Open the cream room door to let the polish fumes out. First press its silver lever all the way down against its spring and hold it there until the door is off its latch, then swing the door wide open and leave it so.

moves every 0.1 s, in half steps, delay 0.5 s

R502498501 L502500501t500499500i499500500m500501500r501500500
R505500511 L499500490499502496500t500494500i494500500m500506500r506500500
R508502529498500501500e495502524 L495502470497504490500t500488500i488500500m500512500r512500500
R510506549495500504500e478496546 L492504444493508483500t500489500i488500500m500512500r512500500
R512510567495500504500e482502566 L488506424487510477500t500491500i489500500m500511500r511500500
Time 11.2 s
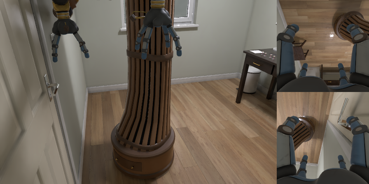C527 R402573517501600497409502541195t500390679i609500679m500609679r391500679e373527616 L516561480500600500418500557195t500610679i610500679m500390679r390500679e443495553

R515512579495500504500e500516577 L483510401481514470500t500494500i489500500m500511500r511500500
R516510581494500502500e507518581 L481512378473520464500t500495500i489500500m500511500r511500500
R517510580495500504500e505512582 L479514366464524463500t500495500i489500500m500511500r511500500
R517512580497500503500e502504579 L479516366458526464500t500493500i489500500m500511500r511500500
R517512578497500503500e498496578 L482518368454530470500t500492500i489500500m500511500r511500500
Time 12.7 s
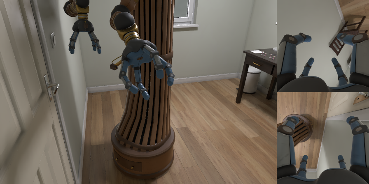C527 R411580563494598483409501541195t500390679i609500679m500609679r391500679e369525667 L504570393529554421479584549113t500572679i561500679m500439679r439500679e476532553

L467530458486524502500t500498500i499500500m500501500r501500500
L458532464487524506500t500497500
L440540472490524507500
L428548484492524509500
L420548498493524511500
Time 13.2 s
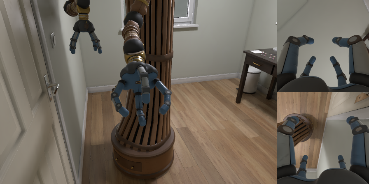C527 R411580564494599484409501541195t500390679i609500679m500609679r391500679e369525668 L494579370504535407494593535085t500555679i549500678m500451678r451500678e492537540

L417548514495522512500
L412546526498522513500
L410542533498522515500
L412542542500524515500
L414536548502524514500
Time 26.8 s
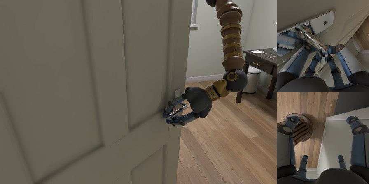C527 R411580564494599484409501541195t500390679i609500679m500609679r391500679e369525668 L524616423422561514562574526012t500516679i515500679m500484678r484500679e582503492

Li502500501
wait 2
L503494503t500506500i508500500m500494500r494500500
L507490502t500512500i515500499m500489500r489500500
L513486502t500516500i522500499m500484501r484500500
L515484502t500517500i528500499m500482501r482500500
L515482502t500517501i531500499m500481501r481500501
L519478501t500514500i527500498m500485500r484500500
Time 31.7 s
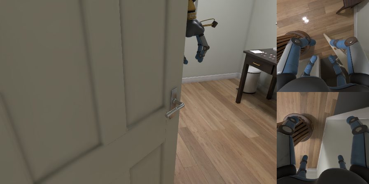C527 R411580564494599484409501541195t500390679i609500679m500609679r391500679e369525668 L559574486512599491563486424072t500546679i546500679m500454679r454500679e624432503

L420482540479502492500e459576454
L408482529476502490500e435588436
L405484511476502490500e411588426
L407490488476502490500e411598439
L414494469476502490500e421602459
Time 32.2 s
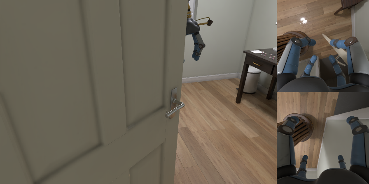C527 R411580564494599484409501541195t500390679i609500679m500609679r391500679e369526668 L551572490514598484563479425072t500546679i546500679m500454679r454500679e622438500

L424496454478502490500
L434498440477502492500
L447500434477502492500
L466500433481502493500
L492500438488502495500
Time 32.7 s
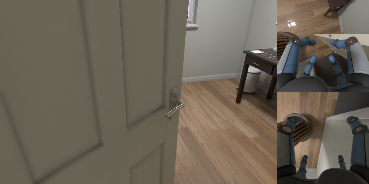C527 R411580564494599484409501541195t500390679i609500679m500609679r391500679e369525668 L527568489522591464559458431072t500546679i546500679m500454679r454500679e602463485

L517498443
L532498453e526466505
L541498461499502502500e534464511
L544498464e539464513
L550500456499500502500t500504502e542464517
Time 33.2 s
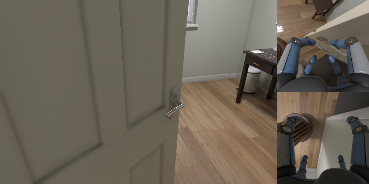C527 R411580564494599484409501541195t500390679i609500679m500609679r391500679e369525668 L516568469528581449554443438072t500546679i546500679m500454679r454500679e587468477

L554500451499502502500t500504502
L556498444499502502500
L561498438499502502500t500504501
L564498433499502504500
L563496429499502504500e554490542
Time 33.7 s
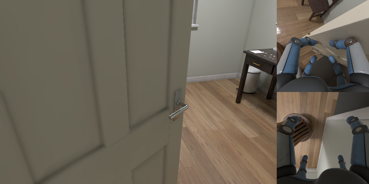C527 R411580564494599484409501541195t500390679i609500679m500609679r391500679e369525668 L526568458527581448554443439070t500544678i546500679m500454679r454500679e596459480

L560496428499502502500e549496540
L558498429497502503500e536488529
L553498426497504505500t500501500e522480518
L551496425t500499500e514478511
L550496421497502505500e506484505
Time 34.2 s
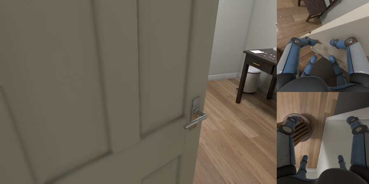C527 R411580564494599484409501541195t500390679i609500679m500609679r391500679e369525668 L544568438524581447554444438073t500547679i546500679m500454679r454500679e610451489

L547496419497502505500e506490505
L546496422497504505500t500501500e500494500
L541496427e494492493
L535496435499502502500e488496489
L527496444499502502500e491498492
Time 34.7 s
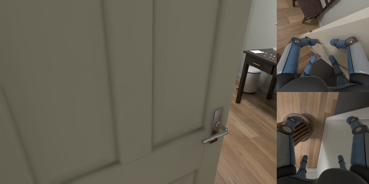C527 R411580564494599484409501541195t500390679i609500679m500609679r391500679e369525668 L557568418520581445555444438072t500546679i546500679m500454679r454500679e616447494

L521496450497504503500t500499500e498516499
L515498460e504530505
L514496469499502502500e501526502
L512496478
L506496486
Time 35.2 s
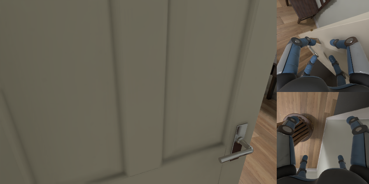C527 R411580564494599484409501541195t500390679i609500679m500609679r391500679e369525668 L569568396516581444555445437073t500546679i546500679m500454679r454500679e615444492

L497492509498500501500
L491486534
L486478558
L480474575e523482522
L480474581e524484524
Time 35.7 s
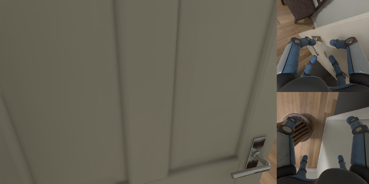C527 R411580564494599484409501541195t500390679i609500679m500609679r391500679e369525668 L571568388514581444555446436072t500545679i546500679m500454679r454500679e615448493

L479476577e521488523
L483482561e515490516
L488486543e509490510
L495494524
hold
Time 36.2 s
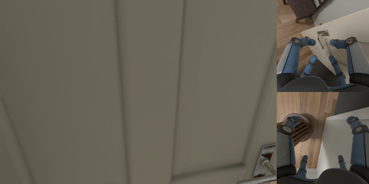C527 R411580564494599484409501541195t500390679i609500679m500609679r391500679e369525668 L567563404514581443555445437072t500545679i546500679m500454679r454500679e622445500

hold
hold
L499496504
hold
hold
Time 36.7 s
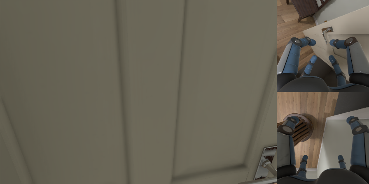C527 R411580564494599484409501541195t500390679i609500679m500609679r391500679e369525668 L565560413514581443555446437072t500545679i546500679m500454679r454500679e625443503

hold
hold
hold
hold
hold
hold
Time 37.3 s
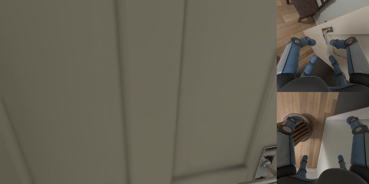C527 R411580564494599484409501541195t500390679i609500679m500609679r391500679e369525668 L565560413514581443555446437072t500545679i546500679m500454679r454500679e625443503

hold
hold
hold
hold
hold
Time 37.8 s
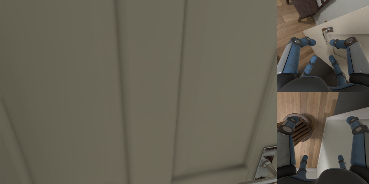C527 R411580564494599484409501541195t500390679i609500679m500609679r391500679e369525668 L565560413514581443555446437072t500545679i546500679m500454679r454500679e625443503

done
